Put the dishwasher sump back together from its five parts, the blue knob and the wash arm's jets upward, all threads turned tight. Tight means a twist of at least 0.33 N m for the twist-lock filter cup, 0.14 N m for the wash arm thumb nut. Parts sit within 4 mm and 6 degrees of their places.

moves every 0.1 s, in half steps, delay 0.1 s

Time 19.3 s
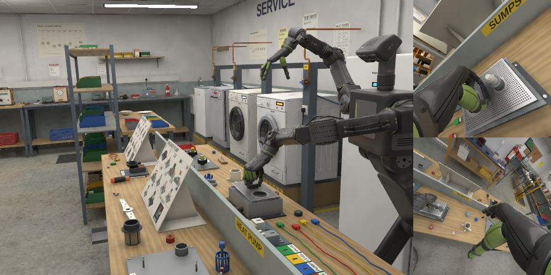C511 R580516676501600500400501492096t515488623i521606624m504606625r487607622l472604602e664494719 L546624611501600501595499531022t515479624i515430625m506455563r490458556l478459551e599558547

L504510498e499502507
hold
hold
Lt500483496r500499500l500499500
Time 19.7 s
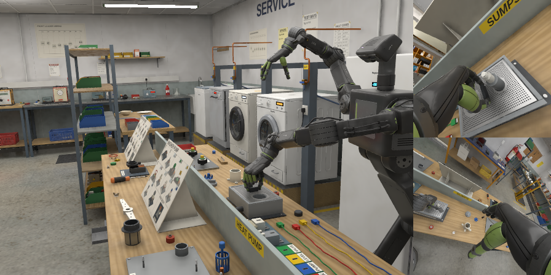C511 R581516676501600500400501492096t515488623i521606624m504606625r487607622l472604602e664494719 L546627611501600501595499531021t515479624i515430625m506455563r490458556l478459551e599558548

Lt500487497i502513497
Lt500496499i501505499l501500500
L504502498500498500500t500501500i500499500r500501500l500501500
Lt500503500i500497500
L503502497500502500500t500505500i500495500
Lt500506500i500493500m500501505r500501502l500500503
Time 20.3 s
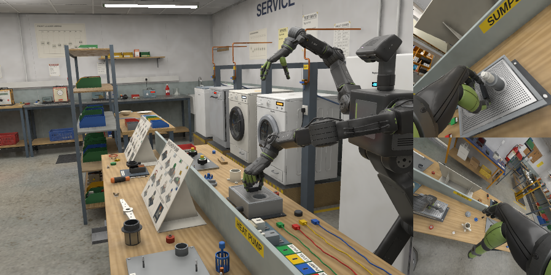C511 R580516676501600500400501492096t515488623i521606624m504606625r487607622l472604602e664494718 L546627611501600501595499531025t515481624i515427625m506455563r490458556l478459551e599559548

Lt500504500i500495500m500502507r500501506l501501503
Lm500502508r500501505l501501506
L503498500t501501501m500500506l501500504
L503494500t501507501i500494500m500499504r500500502l500500502
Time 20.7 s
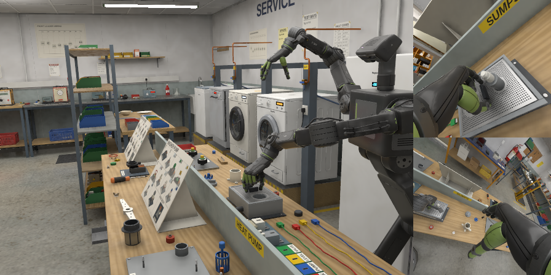C511 R580516676501600500400501492096t515488623i521606624m504606625r487607622l472604602e664494719 L546627611501600501595499530031t515485624i515421625m506457570r490459561l478460555e599559548

L503470500t501514500i500489500m500499503r500500502l500500502
L501440498t500512500
L501408498t500505500r500500502e496446492
L501386496r500500502l500500501
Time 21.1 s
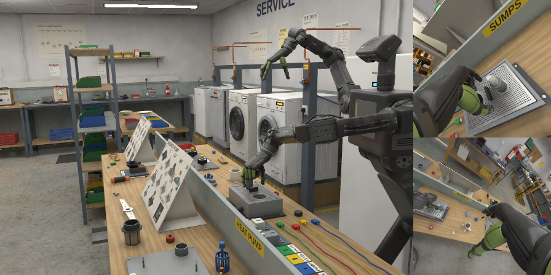C511 R580516676501600500400501492096t515488623i521606624m504606625r487607622l472604602e664494719 L546619611501600501595499530048t515497624i515411625m506456574r490459563l478460558e598556547

L499376486500502500500t500498500r500500502
L498390467500504500500r500500502l501500501
L489428429500506500500
L481472391500508500500e520482410
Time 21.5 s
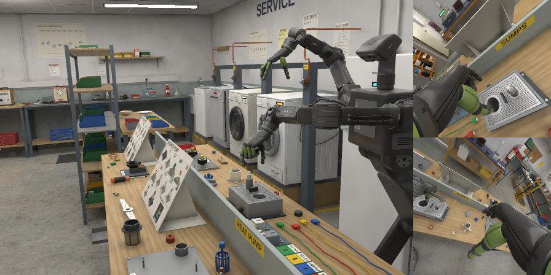C511 R581516676501600500400501492096t515488623i521606624m504606625r487607622l472604602e664494719 L545595606500600501596499528047t515496625i515411625m506456574r490460566l479460559e599543542

L480494371500506500500l500501501e528492401
L481498370500506500500e534502403
L480496374500506500500e537506411
L480500374498506499500e540504421
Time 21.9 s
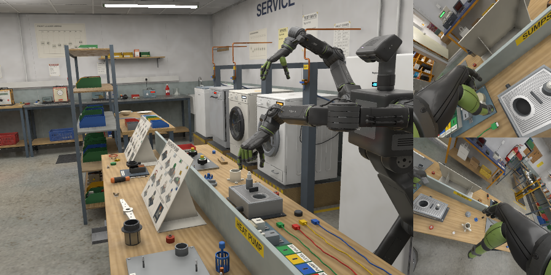C511 R580516676501600500400501492096t515488623i521606624m504606625r487607622l472604602e664494718 L539594579500600501597499523047t515496625i515411625m506456574r490460566l479461560e604540521

L481498375500506500500e543504426
L480498374499506502500e546504432
L480498371499506502500
L480498371500506500500
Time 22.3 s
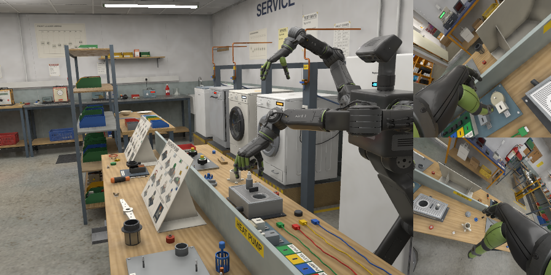C511 R580516676501600500400501492096t515488623i521606624m504606625r487607622l472604602e664494719 L534594553500600500598500519047t515496625i515411625m506456574r490460566l479461560e613541505

L480496374500506500500
L480498374499506502500
L480498374499506502500e527504473
L480498374500506500500
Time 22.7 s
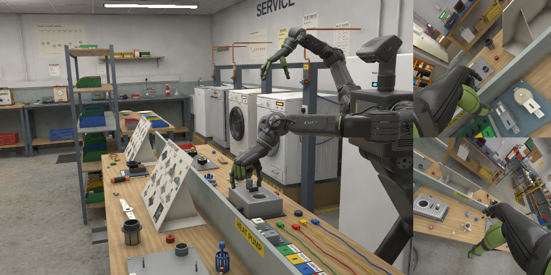C511 R580516676501600500400501492096t515488623i521606624m504606625r487607622l472604602e664494718 L528594526500600500599500514047t515496625i515411625m506456574r490460566l479461560e621544495

L480496377499506502500
L484498385
L486496408499504502500
L491496435
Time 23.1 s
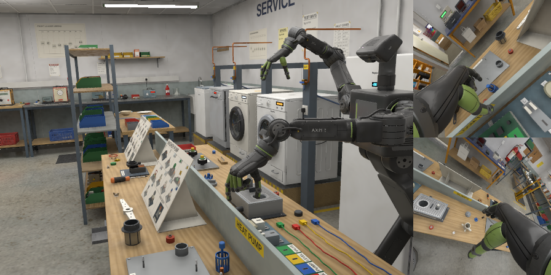C511 R580516676501600500400501492096t515488623i521606624m504606625r487607622l472604602e664494719 L523593500500600500599500511047t515496625i515411625m506456574r490460566l479461560e624546492

L497498469497502500500
hold
hold
L502496501
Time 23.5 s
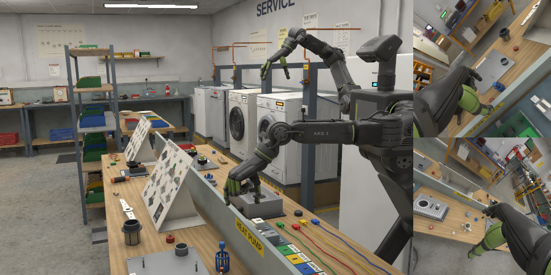C511 R580516676501600500400501492096t515488623i521606624m504606625r487607622l472604602e664494719 L522594494500600500600500509047t515496625i515411625m506456574r490460566l479461560e623547494

hold
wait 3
L503498503
L502496504
hold
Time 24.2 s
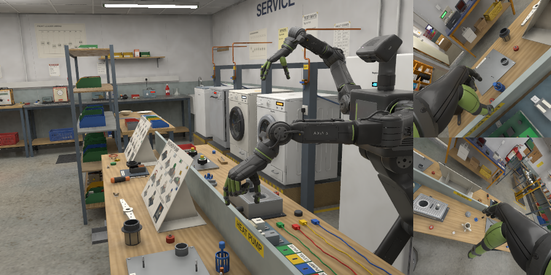C511 R580516676501600500400501492096t515488623i521606624m504606625r487607622l472604602e664494719 L522594494500600499600500509047t515496625i515411625m506456574r490460566l479461560e623547494

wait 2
Lt500501500i500499500m500500501
Lt500504500i502495500m500499511
Lt500510500i505490500m499491532
Lt500514499i506489500m499463547
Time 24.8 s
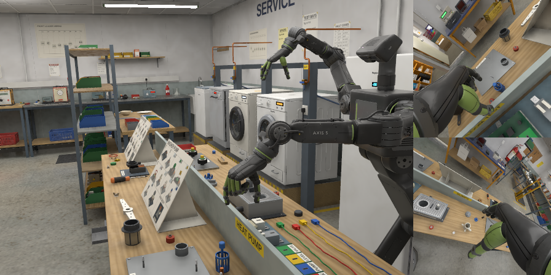C511 R580516676501600500400501492096t515488623i521606624m504606625r487607622l472604602e664494719 L522593494500600499600500509049t515497625i515409625m506457577r490460566l479461560e622547494

Lt500512498i506489499m500441539
Li505493499m501453520
Lt500503499m501471502
Lm501488499
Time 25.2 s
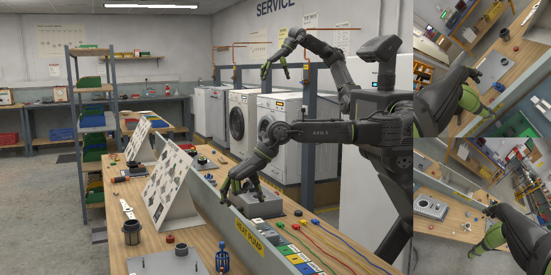C511 R580516676501600500400501492096t515488623i521606624m504606625r487607622l472604602e664494719 L522593494500600499600500509095t515511623i523395625m505406626r490460566l479461560e622547494

hold
hold
B502500499
B509499496
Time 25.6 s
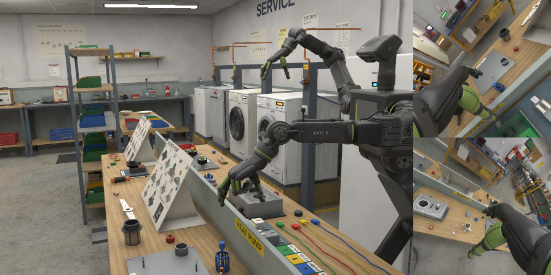C511 R580516676501600500400501492096t515488623i521606624m504606625r487607622l472604602e664494719 L522593494500600499600500509096t515512623i524394624m506394625r490460566l479461560e622547494

B518498493
B527497489
B534497486
L493504502 B541496483
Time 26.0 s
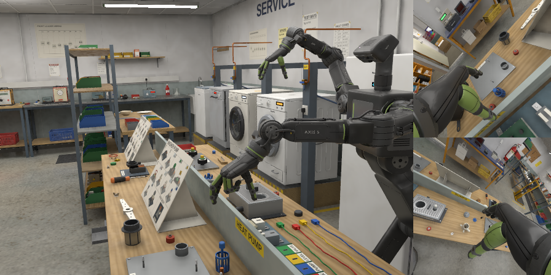C511 R577515678500600500400500493096t515488623i521606624m504606625r487607622l472604602e659494719 L514593498499600499600501507096t515512623i524394624m506394625r490460566l479461560e613547495

B547495481
B551494479
B554494478
B555494477
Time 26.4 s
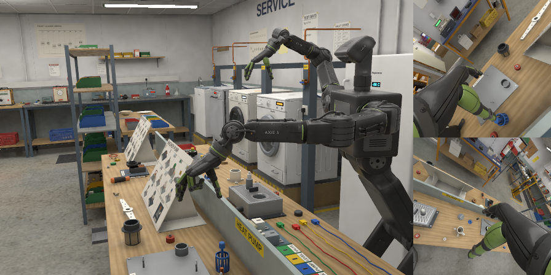C511 R560516684501600500400501499096t515488623i521606624m504606625r487607622l472604602e646494721 L487594508500600499600500502096t515512623i524394624m506394625r490460566l479461560e587547500

B555494477
B553494478
B550494479
B546495481
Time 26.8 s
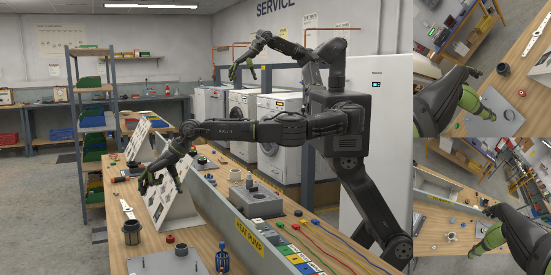C511 R541516693501600500400501506096t515488623i521606624m504606625r487607622l472604602e630494724 L457594522500600499600500495096t515512623i524394624m506394625r490460566l479461560e557547507

B541496483
B534497486
B525497490
B517498493
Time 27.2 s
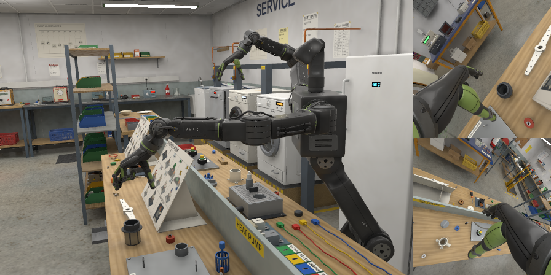C511 R528516701501600500401501511096t515488623i521606624m504606625r487607622l472604602e618494727 L435594535500600499599500490096t515512623i524394624m506394625r490460566l479461560e534547514

hold
hold
hold
hold
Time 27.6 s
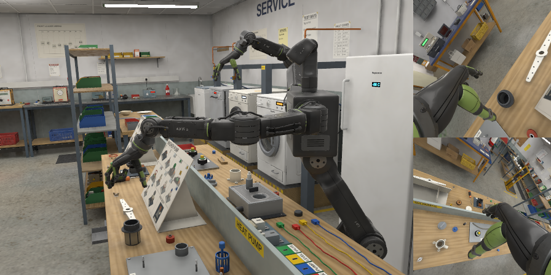C511 R525516703501600500401501512096t515488623i521606624m504606625r487607622l472604602e616495728 L430594538500600499599500488096t515512623i524394624m506394625r490460566l479461560e529547515

hold
hold
hold
hold
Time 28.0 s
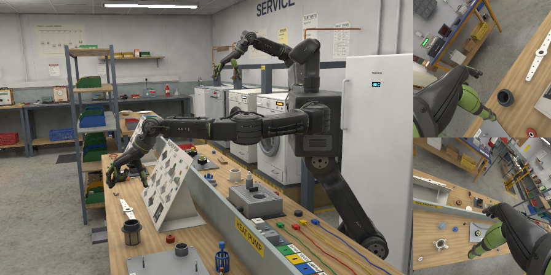C511 R525516703501600500401501512096t515488623i521606624m504606625r487607622l472604602e615494728 L430594538500600499599500489096t515512623i524394624m506394625r490460566l479461560e528547516

hold
hold
hold
hold
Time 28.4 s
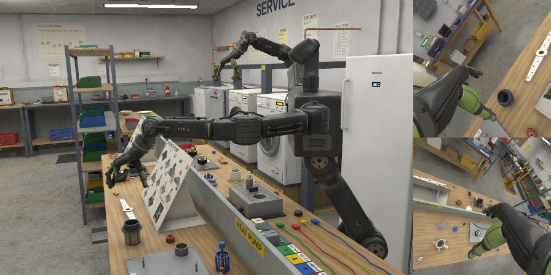C511 R525516703501600500401501512096t515488623i521606624m504606625r487607622l472604602e615494728 L430593538499600499599500489096t515512623i524394624m506394625r490460566l479461560e529547516

L500524503t500490501i500505501m500506500
L500554503t500484501i500512501m500512500
L502582504i500513501m500512500
L502592504t500493500i500511500m500511500
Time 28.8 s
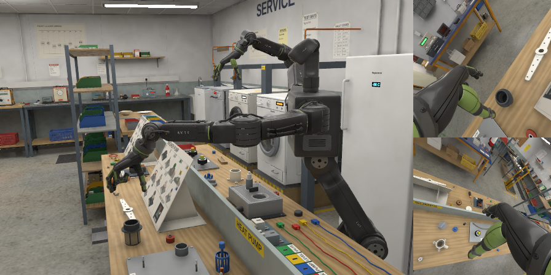C511 R525516703501600500401501512096t515488623i521606624m504606625r487607622l472604602e615494728 L430599538500600499599500488089t515504624i524400626m506399625r490460566l479461560e528550517

L502582504500502500500t500498500i500504500m500505500
L502558504t500497501i499500500m500501500
L503528503t500499500i500501500m500502500
L503508500
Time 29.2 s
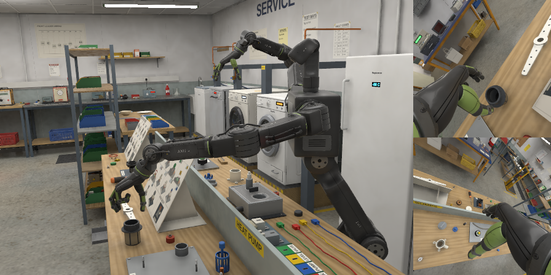C511 R525516703501600500401501512096t515488623i521606624m504606625r487607622l472604602e615494728 L429617539500600500599500488072t515496624i524409626m506409625r490460566l479461560e527558519

Lt500501500m500502500
hold
L503500500
L503516500
